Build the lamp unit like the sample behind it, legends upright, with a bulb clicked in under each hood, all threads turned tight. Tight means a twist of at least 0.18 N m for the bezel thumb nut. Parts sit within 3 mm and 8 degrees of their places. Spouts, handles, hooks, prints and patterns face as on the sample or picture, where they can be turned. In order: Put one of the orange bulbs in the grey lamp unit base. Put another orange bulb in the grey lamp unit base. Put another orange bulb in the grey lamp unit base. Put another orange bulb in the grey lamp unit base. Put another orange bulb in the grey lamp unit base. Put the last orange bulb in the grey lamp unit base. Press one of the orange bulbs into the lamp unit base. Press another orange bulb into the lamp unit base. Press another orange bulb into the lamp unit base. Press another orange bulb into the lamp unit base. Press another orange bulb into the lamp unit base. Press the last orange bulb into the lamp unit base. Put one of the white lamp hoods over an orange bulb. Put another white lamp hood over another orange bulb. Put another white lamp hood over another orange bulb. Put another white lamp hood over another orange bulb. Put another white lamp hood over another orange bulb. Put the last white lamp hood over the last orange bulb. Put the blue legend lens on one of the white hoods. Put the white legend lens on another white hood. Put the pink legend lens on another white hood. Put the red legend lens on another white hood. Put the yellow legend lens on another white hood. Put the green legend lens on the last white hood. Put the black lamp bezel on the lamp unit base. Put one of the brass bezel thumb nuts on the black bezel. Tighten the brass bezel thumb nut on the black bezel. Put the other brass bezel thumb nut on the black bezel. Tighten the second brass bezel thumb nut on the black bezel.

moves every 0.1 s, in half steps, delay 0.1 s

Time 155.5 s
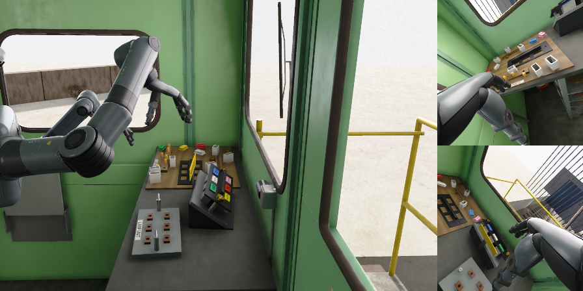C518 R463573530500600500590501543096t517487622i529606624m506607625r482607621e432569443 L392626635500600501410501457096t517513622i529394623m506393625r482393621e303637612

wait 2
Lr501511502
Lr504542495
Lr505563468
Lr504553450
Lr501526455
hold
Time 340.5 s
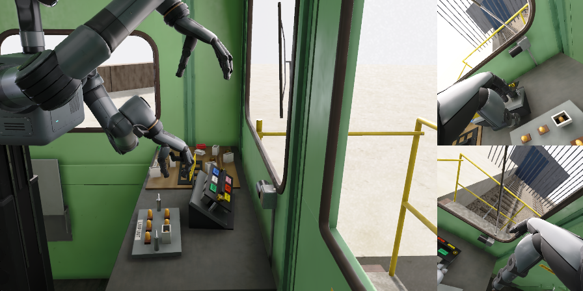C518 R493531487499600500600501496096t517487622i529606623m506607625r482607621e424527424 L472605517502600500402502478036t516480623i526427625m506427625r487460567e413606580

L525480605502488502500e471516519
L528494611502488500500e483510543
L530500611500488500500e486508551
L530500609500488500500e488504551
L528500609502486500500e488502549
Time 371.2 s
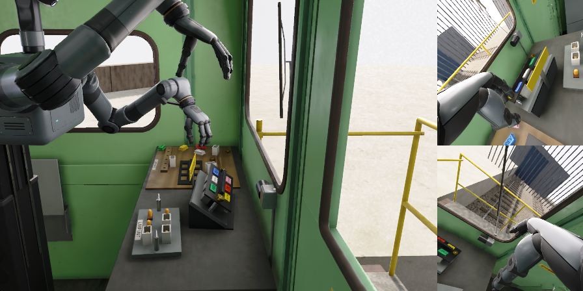C518 R493531487499600500600501496096t517487622i529606623m506607625r482607621e424527424 L483610592500600498421501562036t517480624i526427625m506426624r487460567e388599631

L523556594502524500500
L523558594502526500500e508488513
L523556594502526500500
L521556594502524500500
L523556594502524500500
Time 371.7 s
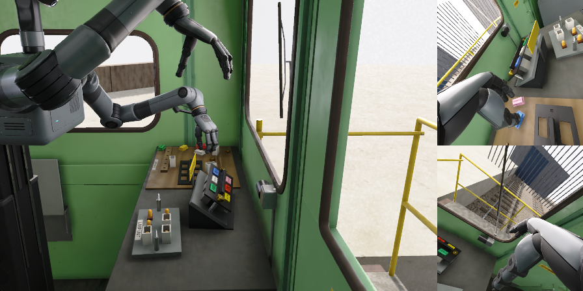C518 R493531487499600500600500496096t517487622i529606623m506607625r482607621e424527424 L489624615500600499436500577036t517480624i526427625m506426624r487460567e389596635

L523554590502522498500
L520550584500518498500
L516544574500514500500
L513534555502508500500
L508522535
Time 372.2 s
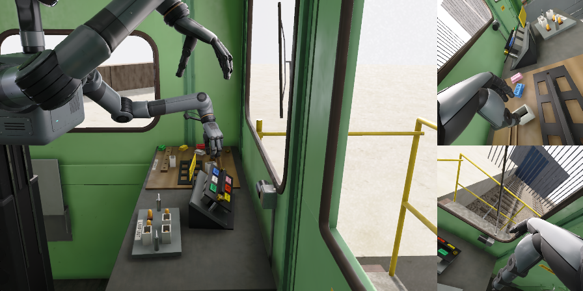C518 R493531487499600500600500496096t517487622i529606623m506607625r482607621e424527424 L495638638500600499450501587036t517480624i526427625m506426624r487460567e401589636

L503510516
hold
L500498500
hold
L498502498
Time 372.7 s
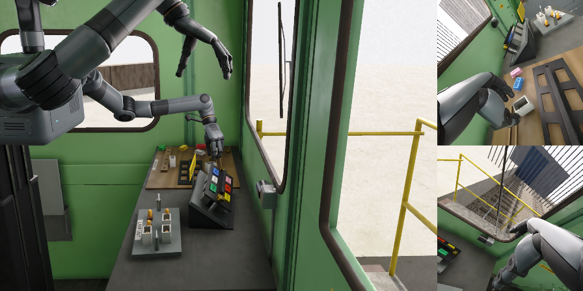C518 R493531487499600500600501496096t517487622i529606623m506607625r482607621e424527424 L495639640500600500450500587036t517480624i526427625m506426624r487460567e402588636

L494506489
L491512483
L491518483
L494524487
L497528492502500500500
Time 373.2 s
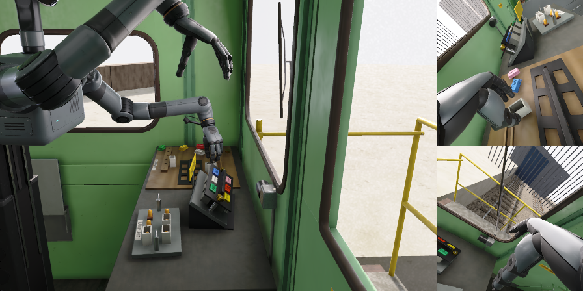C518 R493531487499600500600501496096t517487622i529606623m506607625r482607621e424527424 L494642637500600500450500587036t517480624i526427625m506426624r487460567e400590636

L498526498
L498520502
L500514500
hold
hold
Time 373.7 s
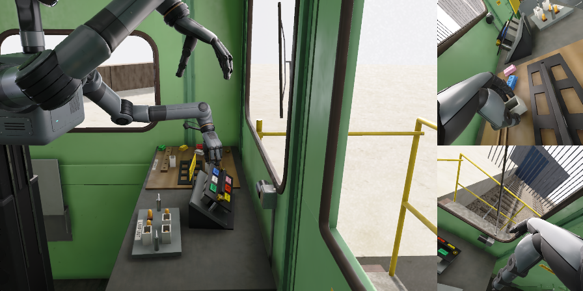C518 R493531487499600500600501496096t517487622i529606623m506607625r482607621e424527424 L493648637500600501450499587036t517480624i526427625m506426624r487460567e400592634

hold
Lt500495500i499506500m500504500
hold
Lt500495500i499507500m500505500
Lt500495500i499507499m500505500
Lt500496500i499507499m500504500
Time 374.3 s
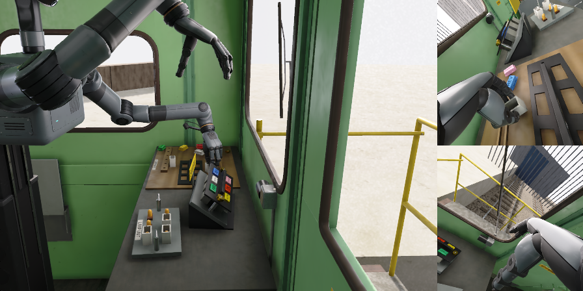C518 R493531487499600500600501496096t517487622i529606623m506607625r482607621e424527424 L493648637500600501450499587025t517475624i525434625m506432624r487460567e400592634

Lt500501500i500502500m500505500
Lm500505500
Lt500496499i500502499m500500499
Lt501489498i500505499m500501499r500500499
Lt501483496i499507498m500503498r500500497
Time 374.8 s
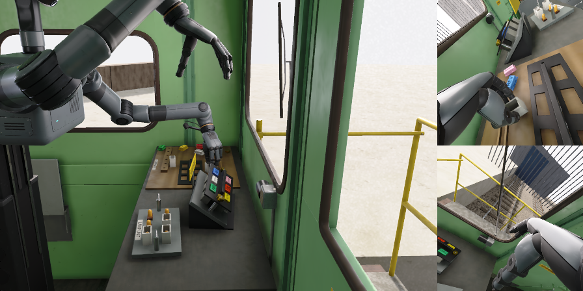C518 R493531487499600500600501496096t517487622i529606623m506607625r482607621e424527424 L493647637500600501450499587023t517476624i525436625m506435624r487460567e400592634

L498494498t502482496i499509498m500506498
L497478492i499510497m500507498r500500497
L493460479t502484496r500500497
L485446456500496500500r500500497
L478438437500490500500r500500497
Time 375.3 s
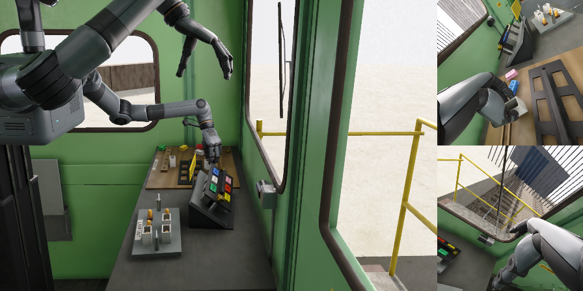C518 R493531487499600500600501496096t517487622i529606623m506607625r482607621e424527424 L492640632500600501449499586021t516473624i525436625m506435624r487460562e396592636

L471434424500482500500
L471434418498478500500r500500497
L470436416498474500500
L472436415500474500500e467520485
L472436413500474500500r500499499
